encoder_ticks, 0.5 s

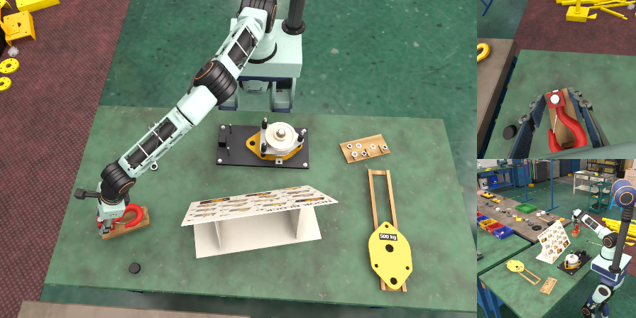R joints 13 76 -48 48 36 43 26, 668 -468 84, 19 -46 -87, -92 -39 0, 55. Torso joints 432. Base. Camera 918 6 1096, -44 -5 -90, -6 100 -2
2194,2915,1503,2597,2462,2540,2345,55,432,0,0,2048

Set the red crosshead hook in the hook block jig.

2195,2927,1508,2596,2464,2527,2347,55,432,0,0,2048
